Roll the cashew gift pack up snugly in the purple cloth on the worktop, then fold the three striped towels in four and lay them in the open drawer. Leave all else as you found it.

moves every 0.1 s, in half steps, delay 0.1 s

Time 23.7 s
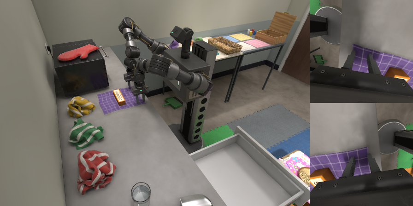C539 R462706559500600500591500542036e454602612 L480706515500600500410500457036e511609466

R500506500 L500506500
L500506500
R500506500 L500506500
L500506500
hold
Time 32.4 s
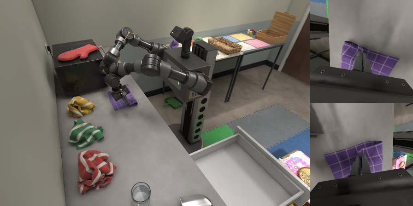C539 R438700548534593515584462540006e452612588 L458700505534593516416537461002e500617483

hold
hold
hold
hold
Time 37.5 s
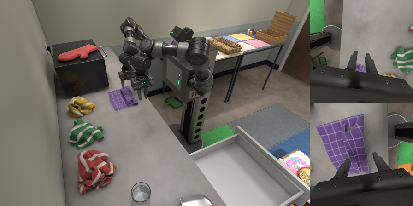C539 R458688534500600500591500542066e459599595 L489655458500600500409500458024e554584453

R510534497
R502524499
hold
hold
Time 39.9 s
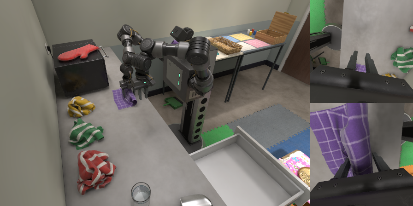C539 R458704532500600500591500542066e454609589 L489655458500600500409500458024e554584453

R499502498
R500500500
R500498500
hold
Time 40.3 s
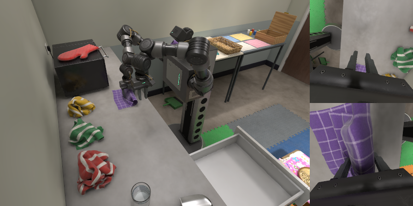C539 R458705532500600500591500542066e453609589 L489655458500600500409500458024e554584453

hold
hold
R505500502
R510500506e505494502
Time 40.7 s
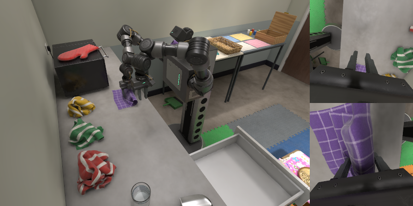C539 R457705532500600500591500542066e453609589 L489655458500600500409500458024e554584453

R512502507
R512502507
R514500506
R514500506
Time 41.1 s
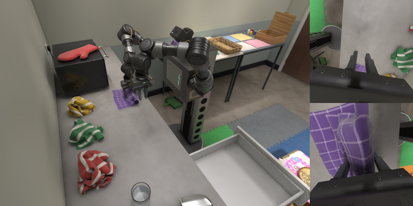C539 R460705533500600500591500542066e454608590 L489655458500600500409500458024e554584453

hold
hold
hold
hold
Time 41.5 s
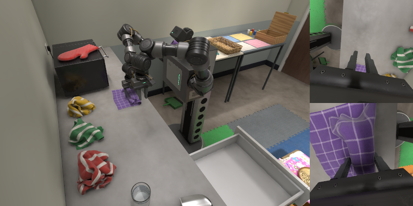C539 R461705533500600500591500542066e454608590 L489655458500600500409500458024e554584453

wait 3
R500494500500500500512
R497488499
R497484499
R500482500
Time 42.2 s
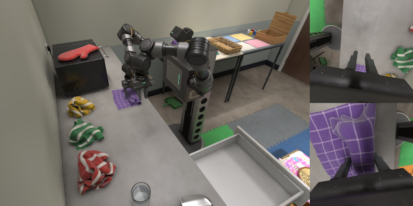C539 R461704533500600500591500542070e454608590 L489655458500600500409500458024e554584453

R500482500
R500484500
hold
hold
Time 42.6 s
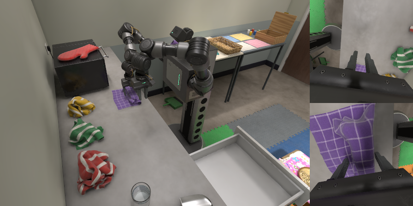C539 R461700533500600500591500542078e456606591 L489655458500600500409500458024e554584453

hold
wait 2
R503498501
hold
hold
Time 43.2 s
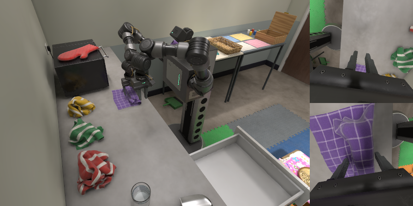C539 R461700533500600500591500542078e456605591 L489655458500600500409500458024e554584453

hold
R500500500500500500497
hold
R500500500500500500497
hold
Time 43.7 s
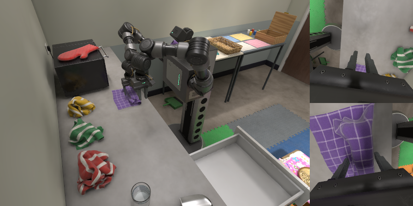C539 R461700533500600500591500542075e456605591 L489655458500600500409500458024e554584453

R500500500500500500497
hold
R501500502500500500497
hold
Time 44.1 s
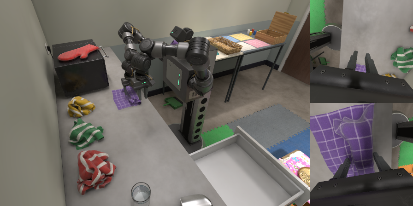C539 R461700533500600500591500542069e456605591 L489655458500600500409500458024e554584453

R500500500500500500497
hold
R500500500500500500497
hold
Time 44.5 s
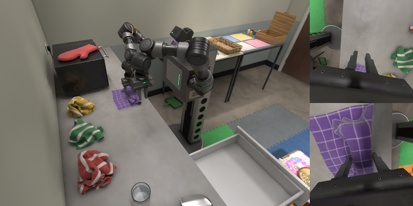C539 R461700533500600500591500542063e456605591 L489655458500600500409500458024e554584453

R500500500500500500497
hold
R500500500500500500497
hold
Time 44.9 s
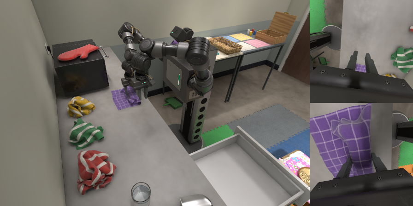C539 R461700533500600500591500542057e456605591 L489655458500600500409500458024e554584453

R500500500500500500497
hold
R500500500500500500497
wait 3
R503498501501500497500
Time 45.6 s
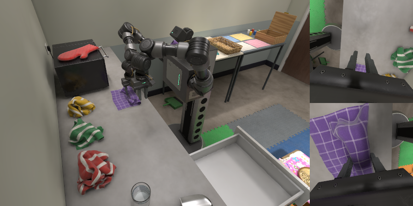C539 R461700533500600500591500542052e456605591 L489655458500600500409500458024e554584453

R505496502504500494500
R506496504505500488500
R509494505506500486500
R509494505507500483500
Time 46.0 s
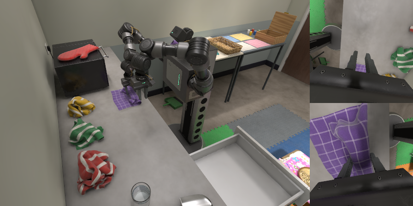C539 R462699534504600502591495542052e456606591 L489655458500600500409500458024e554584453

R512494505510500479500
R512496505511500477500
R512496505511500477500
R512496505511500477500
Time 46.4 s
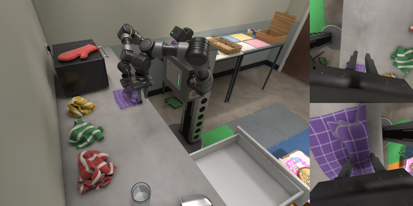C539 R464699535520598509589478541052e454608590 L489655458500600500409500458024e554584453

R512496507511500477500
R514496506511500477500
R512496505511500477500
R511496504511500477500
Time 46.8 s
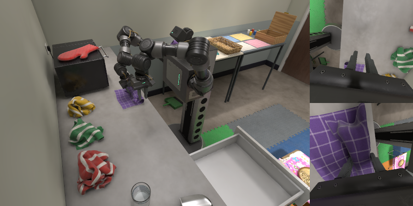C539 R467698536535592516584462539052e454611587 L489655458500600500409500458024e554584453

R511496504511500477500
R512496505511500477500
R512496505509500478500
R512498505511500477500
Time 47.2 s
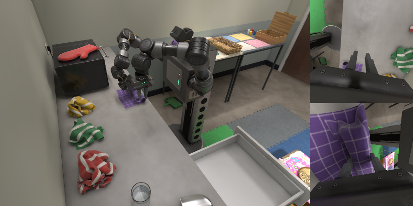C539 R469697537549584523576446535052e454613582 L489655458500600500409500458024e554584453

R512500505511500477500
R512500505512500479500
R509500505512500479500
R509500505511500477500
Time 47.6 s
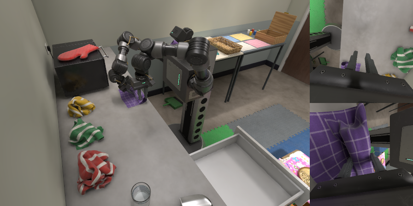C539 R471697538561574528567433531052e455616577 L488655458500600500409500458024e554584453

R506500504511500477500
R503502501511500477500
R500502500511500477500
R497502499511500477500e512520465
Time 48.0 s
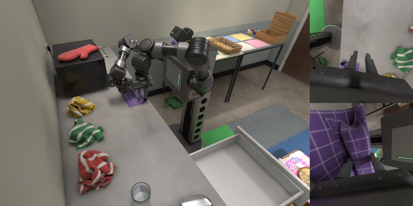C539 R472698538572561533555421525052e458619569 L489655458500600500409500458024e554584453

R495502498509500478500e494520492
R495502498508500480500e475522517
R496502500507500483500e466524530
R496502500505500488500e471520528
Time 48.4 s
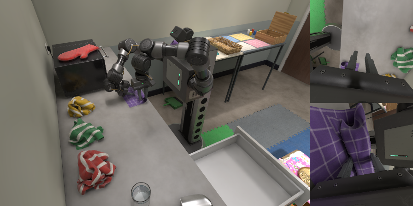C539 R471698538580547537543412520052e458623566 L489655458500600500409500458024e554584453

R498502501505500491500
hold
R500500500
hold
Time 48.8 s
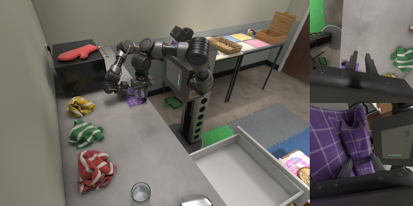C539 R470698538582542538538409517052e454627569 L489655458500600500409500458024e554584453

hold
R500500500500500500506
hold
hold
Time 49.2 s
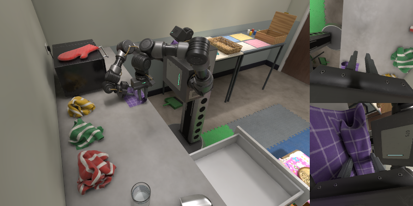C539 R470698538582542538538409518052e454627569 L489655458500600500409500458024e554584453

hold
hold
R500504500
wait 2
Re492502511
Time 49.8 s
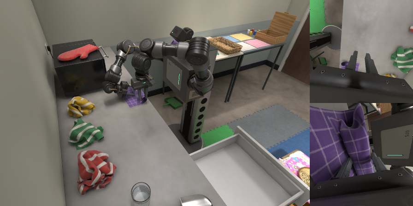C539 R470698538582542538538409517058e454627569 L489655458500600500409500458024e554584453

Re486504520
Re485506523
Re484510521
Re486510520
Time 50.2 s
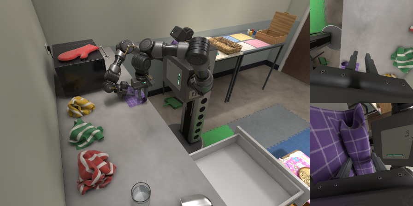C539 R470698538582542539538409518057e452627571 L489655458500600500409500458024e554584453

R499502498e486510518
R494502496497500504500e494504510
R488502493496500506500e495504507
R484500490495500512500e486514516
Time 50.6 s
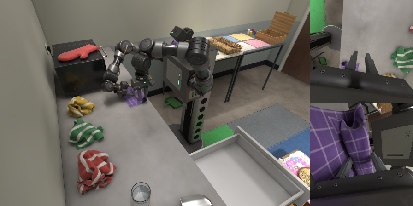C539 R470698537582543539539410518058e450629574 L489655458500600500409500458024e554584453

R482498491493500517500e479524521
R481494494488502521500e479528521
R482492495487502524500e487526509
R489488496488502526500e493520499
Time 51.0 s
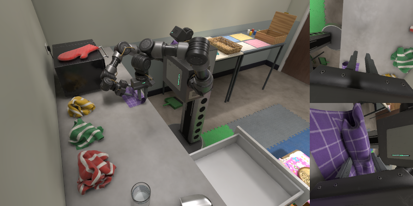C539 R466697535576555535550416524058e447633577 L488655458500600500409500458024e554584453

R496484497488500526500e499510494
R496484497489500523500e506500490
R497490499494500514500e505498493
hold
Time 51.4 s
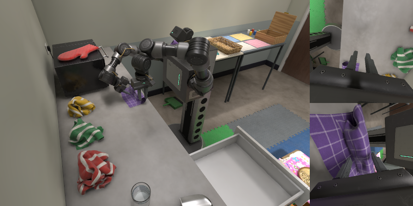C539 R465694535565570530563428529058e447634576 L489655458500600500409500458024e554584453

hold
hold
R500498500500500500512
R503488501
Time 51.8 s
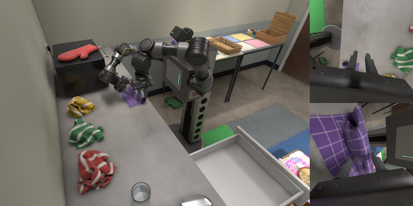C539 R465694535564570530564429530058e447634576 L489655458500600500409500458024e554584453

R503474501
R504456503
R504446504
R506450504
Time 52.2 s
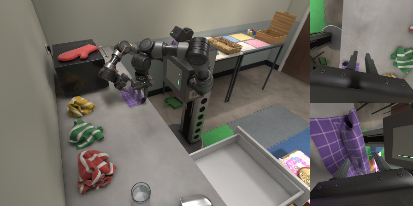C539 R465690535564570530564429530070e447631578 L489655458500600500409500458024e554584453

R505464502
R502480499
R500492500
hold
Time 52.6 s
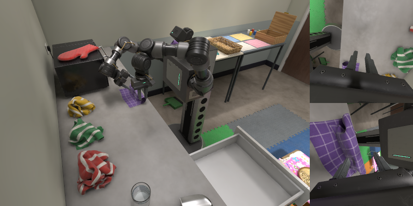C539 R466682535564571530564429530070e447627582 L489655458500600500409500458024e554584453

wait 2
R502498499
R509494496500500496500
R518488491499502494500e503490501
R525482488499504489500e506482504
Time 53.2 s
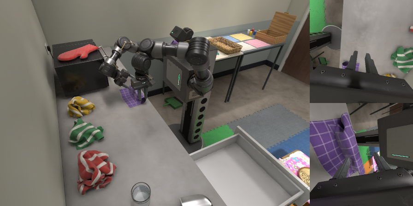C539 R467681535565570530563428530070e447627582 L489655458500600500409500458024e554584453

R533474481498506487500e507478505
R540470473497510486500e506478508
R545466469495512485500e509474509
R548466465495514485500e511470513
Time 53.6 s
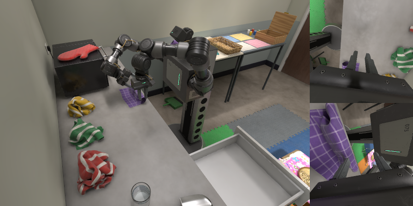C539 R474676531573564526558423527070e448623583 L489655458500600500409500458024e554584453

R549468463494514487500e513466513
R549474458491516491500e513464513
R546480457489518496500e516462514
R542490459487520502500e518460518
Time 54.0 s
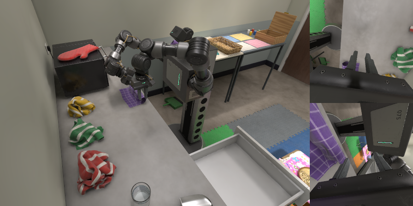C539 R484670523580558515554420526070e450617585 L489655458500600500409500458024e554584453

R534500465487520509500e520458519
R527510473486518518500e521456521
R516518483487516524500e524456522
R504526494489512532500e524458522
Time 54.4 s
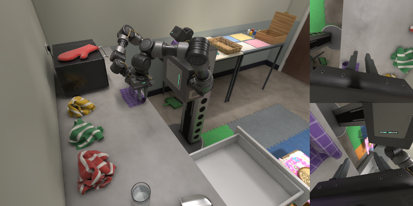C539 R490670516576565500563426525070e454609588 L489655458500600500409500458024e554584453

R489532505490508538500e524460522
R479532517490502543500e524462522
R470532530493498546500e526464521
R460528540496494551500e525464519
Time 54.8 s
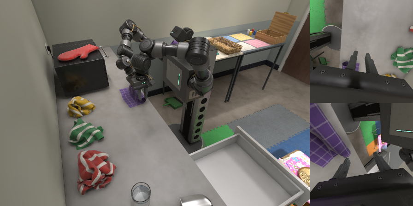C539 R488677518557582492580447527070e459601592 L489655458500600500409500458024e554584453

R453522545500490549500e524468517
R451514549502488548500e523472515
R449508550504486545500e522476514
R451500549505486542500e521476512
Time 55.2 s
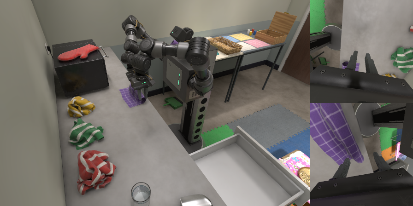C539 R479681527527596494591476533070e463595596 L489655458500600500409500458024e554584453

R457496544506488535500e517482507
R464494536507490528500e514486506
R473494527506492522500e511490504
R482496518505494515500e510492502
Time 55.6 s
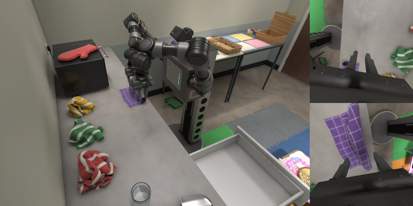C539 R470680535505600498591496541070e466592599 L489655458500600500409500458024e554584453

R491496509502498508500e504496500
R497498504
hold
hold
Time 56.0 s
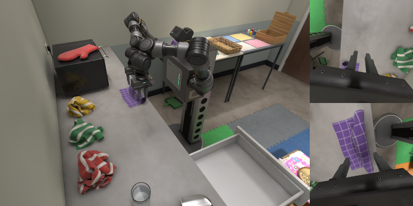C539 R469679537500600500591500542070e467590599 L489655458500600500409500458024e554584453

hold
R500512500
R502524499
R503538501
R503548501
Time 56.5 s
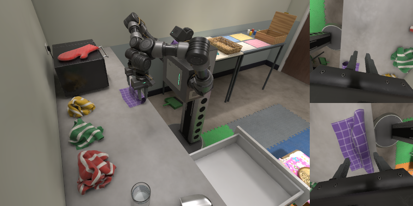C539 R469682537500600500591500542070e466592599 L489655458500600500409500458024e554584453

R504556503
R504556503
R504544503501500502500
R504532503
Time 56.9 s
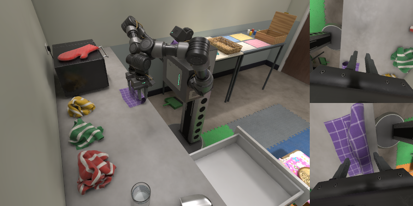C539 R469692537500600500591500542070e462597596 L489655458500600500409500458024e554584453

R503516501
hold
hold
R500500500
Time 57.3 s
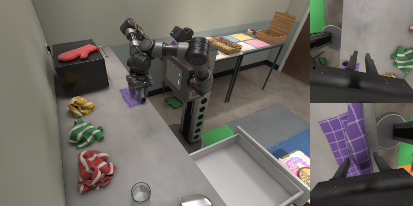C539 R470696537499600500591500542070e460599594 L489655458500600500409500458024e554584453

hold
R500500500500500500497
hold
R500500500500500500497
hold
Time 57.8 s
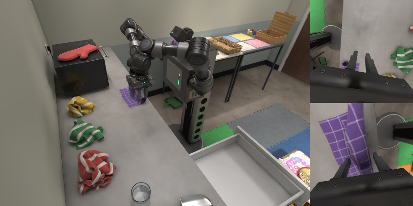C539 R470696537499600500591500542065e460599594 L489655458500600500409500458024e554584453

R500500500500500500497
hold
R500500500500500500497
hold
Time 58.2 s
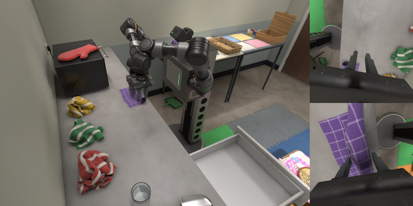C539 R470696537499600500591500542059e460599594 L489655458500600500409500458024e554584453

R500498500500500500497
hold
R500500500500500500497
R501500502
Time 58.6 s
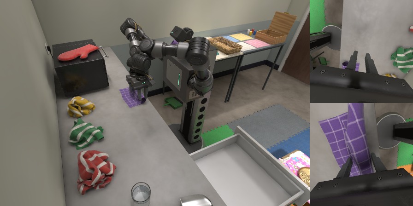C539 R470696537499600500591500542053e460599594 L489655458500600500409500458024e554584453

R501500502500500500497
hold
R500500500500500500497
hold
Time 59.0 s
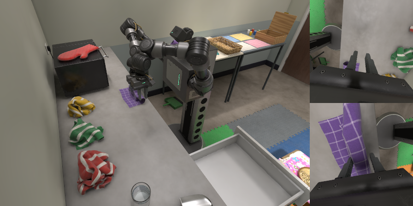C539 R470696537499600500591500542047e460599594 L489655458500600500409500458024e554584453

R500500500500500500497
hold
R500500500500500500497
hold
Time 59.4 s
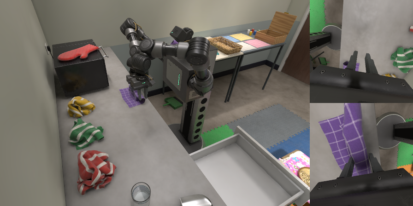C539 R470696537499600500591500542041e460599594 L489655458500600500409500458024e554584453

R500500500500500500497
hold
R500500500500500500497
hold
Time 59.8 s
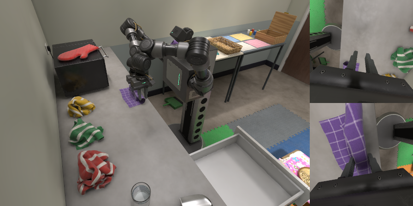C539 R470696537499600500591500542039e460599594 L489655458500600500409500458024e554584453

hold
R503500501500500500497
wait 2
R500500500
hold
R500500500503500496500
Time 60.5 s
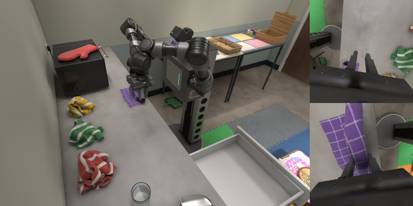C539 R470696537499600500591500542039e460599594 L489655458500600500409500458024e554584453

R500498500504500494500
R500496500504500489500
R500496500505500487500
R501496502507500483500
